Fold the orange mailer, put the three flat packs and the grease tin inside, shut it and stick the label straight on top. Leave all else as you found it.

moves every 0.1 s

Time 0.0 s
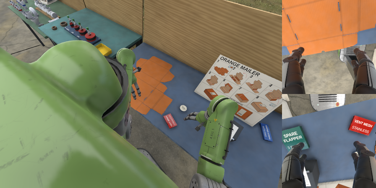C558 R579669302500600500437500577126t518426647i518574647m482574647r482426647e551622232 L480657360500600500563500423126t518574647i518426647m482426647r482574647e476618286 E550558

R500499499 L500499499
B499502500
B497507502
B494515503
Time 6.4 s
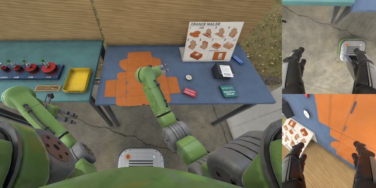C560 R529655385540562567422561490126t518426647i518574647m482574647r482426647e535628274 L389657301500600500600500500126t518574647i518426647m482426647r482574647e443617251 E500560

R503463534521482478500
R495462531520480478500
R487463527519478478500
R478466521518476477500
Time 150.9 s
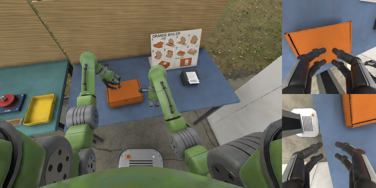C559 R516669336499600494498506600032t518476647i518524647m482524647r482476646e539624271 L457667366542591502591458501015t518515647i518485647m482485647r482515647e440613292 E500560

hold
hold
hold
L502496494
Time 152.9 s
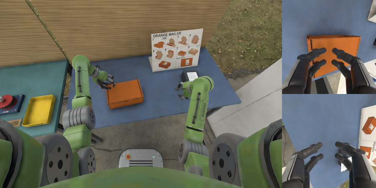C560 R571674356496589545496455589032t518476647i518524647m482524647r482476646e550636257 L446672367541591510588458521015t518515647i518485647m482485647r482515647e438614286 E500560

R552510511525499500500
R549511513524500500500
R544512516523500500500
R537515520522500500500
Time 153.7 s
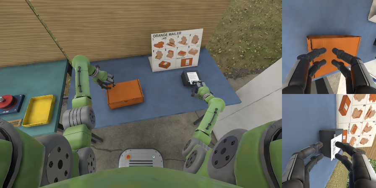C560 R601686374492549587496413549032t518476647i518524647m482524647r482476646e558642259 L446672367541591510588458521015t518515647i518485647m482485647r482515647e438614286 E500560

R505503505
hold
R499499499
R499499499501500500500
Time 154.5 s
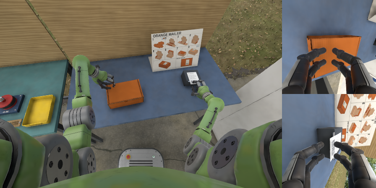C560 R601686377493547588496412547024t518480647i518520647m482520647r482480646e559641261 L446672367541591510588458521015t518515647i518485647m482485647r482515647e438614286 E500560

R500498513t500505500i500495500m500495500r500505500
R500499510501501500500t500505500i500495500m500495500r500505500
Rt500505500i500495500m500495500r500505500
Rt500505500i500495500m500495500r500505500
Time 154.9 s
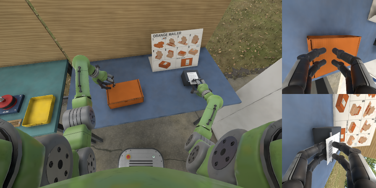C560 R602686381494546588497411546012t518486647i518515647m482515647r482486647e561641264 L446672367541591510588458521015t518515647i518485647m482485647r482515647e438614286 E500560

Rt500505500i500495500m500495500r500505500
Rt500505500i500495500m500495500r500505500
Rt500505500i500494500m500495500r500505500
Rt500505500i500494500m500495500r500505500
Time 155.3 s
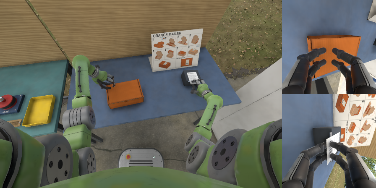C560 R602686381494546589497411546001t518492647i518509647m482509647r482491647e561641264 L446672367541591510588458521015t518515647i518485647m482485647r482515647e438614286 E500560

Rt500504500i500494500m500495500r500505500
Rt500505497i500492496m500492496r500507497
Rt500514491i500478487m500479488r500520488
Rt500523485i500467477m500468478r500531479
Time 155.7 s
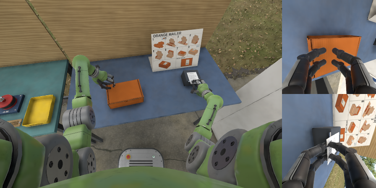C560 R602685381494546589497411546000t518495646i518507646m482507646r482495646e561641264 L446672367541591510588458521015t518515647i518485647m482485647r482515647e438614286 E500560

Rt500523485i500466476m500467477r500532478
R500499498499500500500t500522486i500467477m500468478r500530479
R500496497t500522487i500467478m500468479
R500491495r500530480
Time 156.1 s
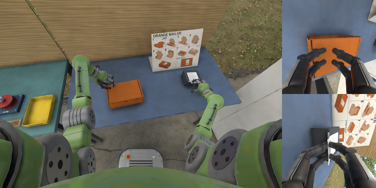C560 R602684381494546588497411546000t518496645i518506646m482506645r482496645e561640264 L446672367541591510588458521015t518515647i518485647m482485647r482515647e438614286 E500560

R500484493
R500476491
R498472491
R495469490
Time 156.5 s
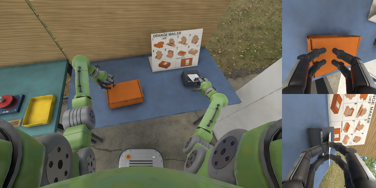C560 R601674378494547588497411546000t518496645i518506646m482506645r482496645e559641261 L446672367541591510588458521015t518515647i518485647m482485647r482515647e438614286 E500560

R491467488
R491474489
R495487494
hold
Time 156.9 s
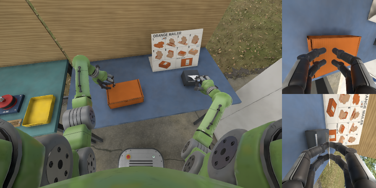C560 R599666374494547588497412547000t518496645i518506646m482506645r482496645e556640257 L446672368541591510588458521015t518515647i518485647m482485647r482515647e439614286 E500560

hold
hold
R478499497500499500500t500517491i500472483m500474484r500524486
R456498495500498500500t500514493i500476487m500478488r500519490
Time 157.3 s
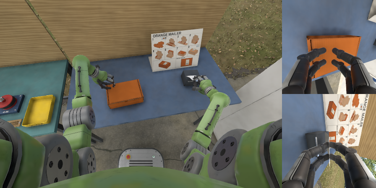C560 R592666374493547588497412547000t518496645i518506646m482506645r482496645e554641256 L446672367541591510588458521015t518515647i518485647m482485647r482515647e438614286 E500560

R447497494t500511495i500480489m500481490r500516492
R448497495501498500500t500510495i500482490m500483491r500514493
R448498495t500509495i500483491m500484492r500512494
R449498495500498500500t500508496i500484492m500486493r500511495
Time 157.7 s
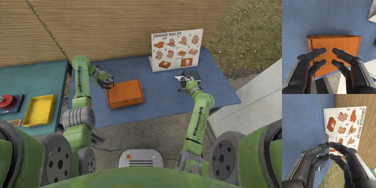C560 R570665372492547588495412546000t518495645i518506646m482506646r482495645e548641246 L446672368541591510588458521015t518515647i518485647m482485647r482515647e439614286 E500560

R449498495500497500500i500485492r500510495
R449498495t500507497i500486493m500487494e498502484
R448499494501497500500m500488494r500510496e500502486
R448499494i500487493r500509496e503500489
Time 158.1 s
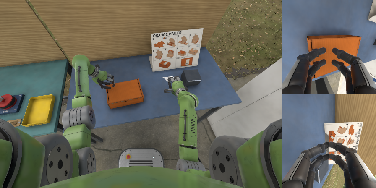C560 R548664370489547588493411546000t518495646i518506646m482506646r482495645e546641239 L446671368541591510588458521015t518515647i518485647m482485647r482515647e439613286 E500560

R449498494500498501500e504498493
R449499493500497501500t500507497e505499497
R449500493e505500500
R449500493500498500500m500489495e505500504
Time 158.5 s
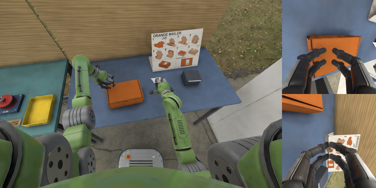C560 R526664368487547587492412546000t518495646i518506646m482506646r482495645e549640237 L446671368541591510588458521015t518515647i518485647m482485647r482515647e439613286 E500560

R449500493500497500500e503501508
R449501493e501501510
R449502492500498501500e499502513
R449501492500498501500e496501515
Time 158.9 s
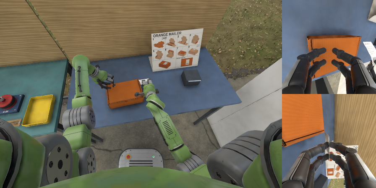C560 R504665365484546587491411546000t518495646i518506646m482506646r482495645e549641241 L446671368541591510588458521015t518515647i518485647m482485647r482515647e439613286 E500560

R449501492500497500500e492501517
R449500492500497500500
R449501492
R451502492499498501500
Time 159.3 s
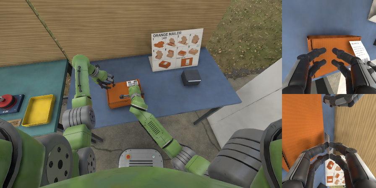C560 R482665362482546587490411545000t518495646i518506646m482506646r482495645e545641249 L446671368541591510588458521015t518515647i518485647m482485647r482515647e439613286 E500560

R462509493
R476516493497498500500r500508497 L503500500
R489520493491498498500 L517503504
R499520494485499497500 L533506509
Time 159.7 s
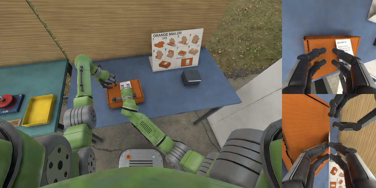C560 R472673360482554582487416553000t518495646i518506646m482506646r482494645e540641253 L451672369541591510588458521015t518515647i518485647m482485647r482515647e440614287 E500560

R503517496480500496500 L540508512500501500500
R502514497477500495500 L540508512
R500506498484500496500 L536509511
L530510508501500499500
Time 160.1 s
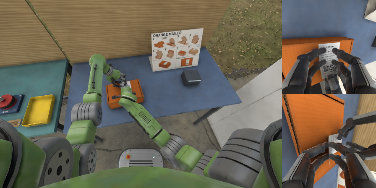C560 R473678358485574566483432572000t518495646i518507646m482506646r482494646e534638259 L466677374541591508588458521015t518515647i518485647m482485647r482515647e445614291 E500560

L520512503
L510513499
L504508498
Lm500497501
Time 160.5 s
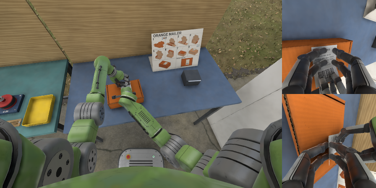C560 R473678358486574566483433572000t518495646i518507646m482506646r482494646e534638260 L470680375542590510588457520013t518515647i518487646m482489645r482515647e447615293 E500560

L502505498m500495502
Li500497501m500494502
Rt500505498i500490495m500492496r500506497 Lm500493503
R500498499t500502499i500497499m500497499r500502499 Li500496502m500492503
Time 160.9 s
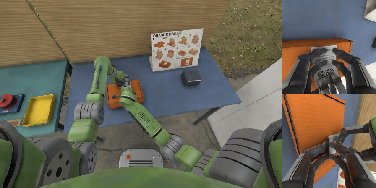C560 R473678358486574566483433572000t518495646i518507646m482506646r482494646e534638260 L470680375542590510588457520012t518515647i518487646m482489645r482515647e447615293 E500560

R500497500501499501500t500499500i500501500m500501500r500499500 Li500495502m500491503
R500496500502499501500t500499500i500501500r500499500
R500496499502500501500t500498500i500502500m500502500r500498500 Li500495502m500490504
R500496499t500498500i500503500m500503500r500498500 Li500495502m500490504
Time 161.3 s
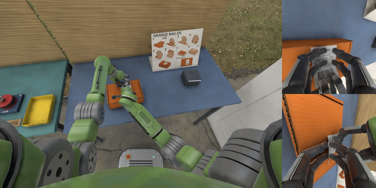C560 R473677359485572567484431570001t518491647i518508646m482508646r482491646e534638260 L470680375542590510588457520013t518515647i518487646m482488645r482515647e447615293 E500560

R500496500502500501500t500495499i500506500m500506500r500495499 Li500494502m500489504
R500496500t500488499i500511500m500512500r500488499
R501496497502500500500t500481499i500515500m500516501r500481499 Lm500488504
R503493487t500477498i500518500m500519500r500476498
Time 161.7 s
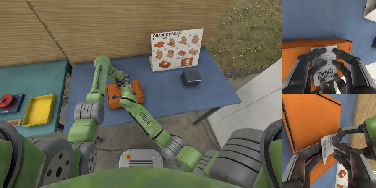C560 R473676358484570569484429569031t518474646i518521646m482521647r482475646e535638259 L471680375542590510588457520013t518515647i518486646m482488645r482515647e447615292 E500560

R506490474500500500500t500475497i500519500m500519500r500474497 Li500494502m500487504
R510481465496500499500t500474496i500519500m500519500r500473496
R513473464492500498500t500473496i500519500m500519500r500472496 Li500500501m500485505
R521469480488500497500t500474496i500519500m500519500r500473495e502496500 Li500503499e500501500
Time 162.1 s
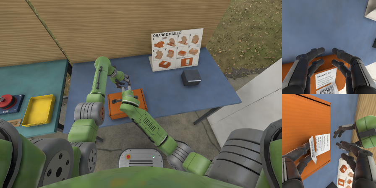C560 R477668345485575564483434573087t518441642i518544647m482545647r482441643e540638253 L471681375542590509588457520018t518515647i518482648m482476649r482515647e447615292 E500560

R529470499486500497500t500480497i500519500m500518500r500475496 L500498498i500504499m500503499
R536471514486500497500t501481498i500518500m500518500r500478497 L500492495m500509497
R540475521486500496500t501484499i500518500m500518500r500479497 L502485490m500509497
R542481527486501496500t501486498i500515500m500515500r500484497 L507488474
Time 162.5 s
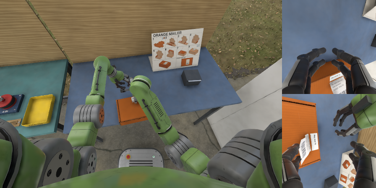C560 R492657351489587548480451585126t519416640i518568647m482568647r482412638e538633259 L471677371542590510588457520015t518515647i518485647m482483647r482515647e447614289 E500560

R542486530488501496500t500499502r500493499 L511495459e504511461
R542491531489500497500t500506505r500503503e497484537 L510502461m500501500e503512464
R541494532490500498500t500511506r500509506e500485540 L506506472e502508477
R541496535490500498500t500510505r500511506e502483542 L504510485e501506489
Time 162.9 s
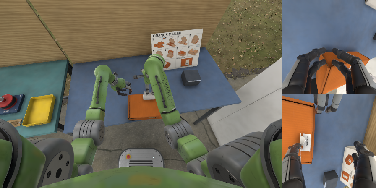C560 R510655365492594533479466592126t519421644i518574647m482574647r482413641e537628275 L474679358542590510588457520015t518515647i518485647m482484647r482515647e448620276 E500560

R538497534490501497500t500508504r500511506e504481541 L502511494e500505497
R524497521t500507503r500510505 L500508498
R509497506498500499500t499505502r500509503 L500501498
Rr500506502 L499488498
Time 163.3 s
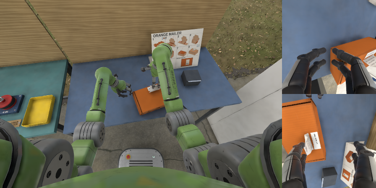C560 R518654371494597525478474594126t518429648i518574647m482574647r482427647e538622285 L474681356542590509588457520015t518515647i518485647m482485647r482515647e448621273 E500560

Rr500503500 L497480497
L497484499
Rt500498499
Rr500499499
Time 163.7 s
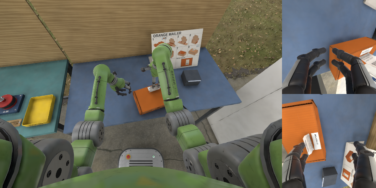C560 R518654372494596526478474594126t518429648i518574647m482574647r482429647e538622286 L474676357542590510588457520015t518515647i518485647m482485647r482515647e448619274 E500560

R500500500t501497499
Rr500498499
Rt501498499
Rt500498499
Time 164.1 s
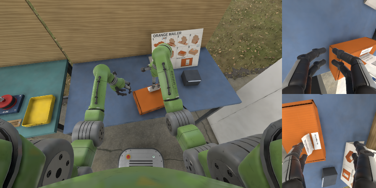C560 R518654372494596526478474594126t519426647i518574647m482574647r482427647e538622285 L474676357542590509588457520015t518515647i518485647m482485647r482515647e448619274 E500560

Rr500498500
Rr500498499
hold
hold
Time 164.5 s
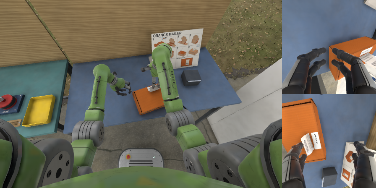C560 R518654372494596526478474594126t518425646i518574647m482574647r482426646e538622285 L474676357542590509588457520015t518515647i518485647m482485647r482515647e448619274 E500560

Rr500499500
hold
Rt500501500
hold
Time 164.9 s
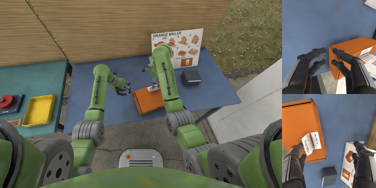C560 R518654372494596526478474594126t518426646i518574647m482574647r482425646e538622286 L474676357542590509588457520015t518515647i518485647m482485647r482515647e448619274 E500560

hold
hold
R497505506496500499500r500501500 L499495498
R495511512493500497500t501500500 L498491498
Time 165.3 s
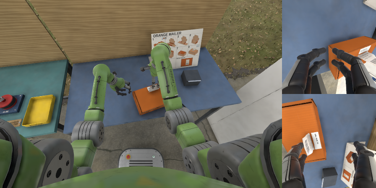C560 R517656374495597522478477595126t518426646i518574647m482574647r482426647e537622288 L473675357542590510588457520015t518515647i518485647m482485647r482515647e448619274 E500560

R494513514492500496500 L497490498
R494512513492500497500 L497490498
R495511511493500497500r500499500 L497490498
R496510508494500497500 L498490498
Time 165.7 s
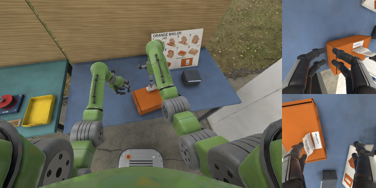C560 R515662379500599511477490597126t519426646i518574647m482574647r482426647e534616297 L472671356542590510588457520015t518515647i518485647m482485647r482515647e448617273 E500560

R497509502495499498500 L499493498
R499508496495498499500t499500500
R502507487496496500500
R505507480497494501500
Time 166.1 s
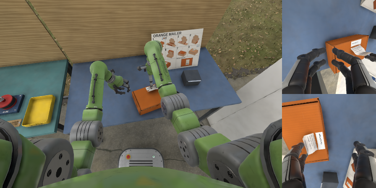C560 R515666376501600504472496596126t518426646i518574647m482574647r482426647e533614300 L472670356542590509588457520015t518515647i518485647m482485647r482515647e448617273 E500560

R507509477497494501500
R508510478498495500500
R508512480498496500500
R507515481498497500500
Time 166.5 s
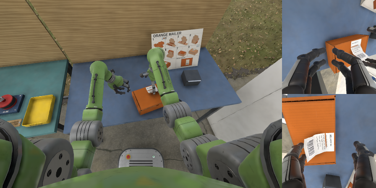C560 R518670367501600501466499594126t518426646i518574647m482574647r482426647e536619293 L472670356542590509588457520015t518515647i518485647m482485647r482515647e448617273 E500560

R506517484
R505518487
R504518490500499500500
R503515493
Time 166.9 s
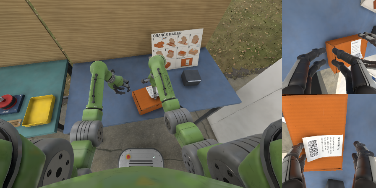C560 R520678363501600501464500593126t518426646i518574647m482574647r482426647e537624288 L472670356542590509588457520015t518515647i518485647m482485647r482515647e448617273 E500560

R502509496
hold
hold
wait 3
L500499498
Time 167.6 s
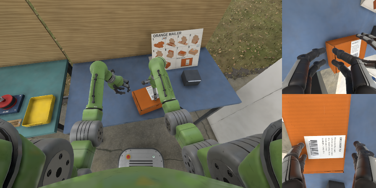C560 R520680362501600501464499593126t518426646i518574647m482574647r482426647e538625287 L472670356542590509588457520015t518515647i518485647m482485647r482515647e448617273 E500560

hold
hold
hold
R500495499t500506500i500494500m500494500r500506500
R500492499t500512500i500489500m500489500r500511500
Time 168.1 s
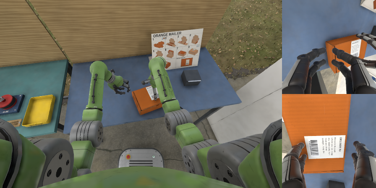C560 R520679362500600501464499593126t518428647i518572647m482572647r482428647e537625287 L472670356542590509588457520015t518515647i518485647m482485647r482515647e448617273 E500560

R500492499t500512500i500490499m500490499r500511499
R500495499t500509500i500490499m500490499r500510499
R500497500500500501500t500506500i500490500m500490500r500511500
R500499500t500504500i500488500m500488500r500512500
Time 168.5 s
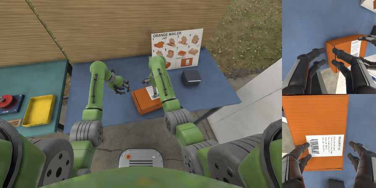C560 R520677362500600501464499593100t518442647i518558647m482558647r482443646e537624287 L472670356542590509588457520015t518515647i518485647m482485647r482515647e448617273 E500560

R500500501t500505500i500488500m500488500r500512500
R500500501501500500500t500506500i500489500m500489500r500512500
R499500501t500508500i500488500m500488500r500512500
R499500500t500508500i500488500m500488500r500512500
